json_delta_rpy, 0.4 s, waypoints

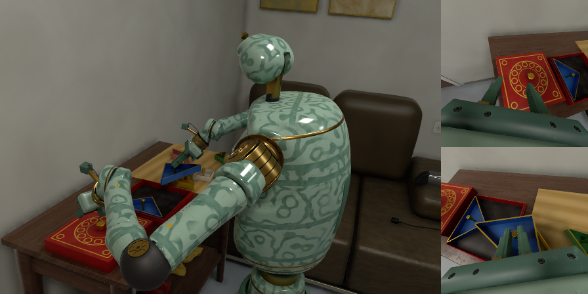R 481 -273 887, 65 26 -71, 38 -92 1, 13. L 531 222 938, 61 -33 -72, -49 -87 -1, 50. Base. Camera -54 1014 1529, 24 -89 -37, -96 -29 6

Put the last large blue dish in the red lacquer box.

{"right": {"position": {"x": -28.4, "y": 126.5, "z": -21.0}, "rotation": {"roll": 0.0, "pitch": 0.3, "yaw": 22.7}, "grip": 0.00}, "left": {"position": {"x": 0.1, "y": 0.2, "z": -0.1}}, "base": {"forward": 0.1, "left": 0.0, "turn_left": 0.0}}
